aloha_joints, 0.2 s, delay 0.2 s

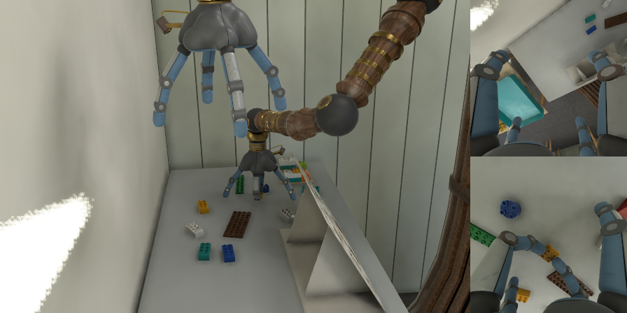R joints -30 55 113 101 130 78 34, 493 -487 34, 0 0 -100, 45 90 0, 25, tips 0 -21 163, 120 0 175, 0 23 163, -121 0 175. L joints 32 98 -83 82 97 -98 141, 773 153 551, 0 0 -100, 0 -100 0, 195, tips 0 110 179, 110 0 179, 0 -110 179, -110 0 179. Torso joints 485. Camera 964 912 769, -25 -90 -37, -96 28 -5
[0.562, 1.715, -1.444, 1.429, 1.694, -1.715, 2.455, 1.00, 0.000, 0.110, 0.179, 0.110, 0.000, 0.179, 0.000, -0.110, 0.179, -0.110, 0.000, 0.179, -0.527, 0.953, 1.979, 1.763, 2.276, 1.360, 0.587, 0.13, 0.000, -0.021, 0.163, 0.120, 0.000, 0.175, 0.000, 0.023, 0.163, -0.121, 0.000, 0.175, 0.485]

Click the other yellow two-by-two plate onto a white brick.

[0.562, 1.716, -1.442, 1.429, 1.696, -1.716, 2.456, 1.00, 0.000, 0.110, 0.179, 0.110, 0.000, 0.179, 0.000, -0.110, 0.179, -0.110, 0.000, 0.179, -0.498, 0.934, 1.959, 1.849, 2.297, 1.437, 0.462, 0.05, 0.000, -0.009, 0.154, 0.119, 0.000, 0.175, 0.000, 0.004, 0.149, -0.119, 0.000, 0.176, 0.484]
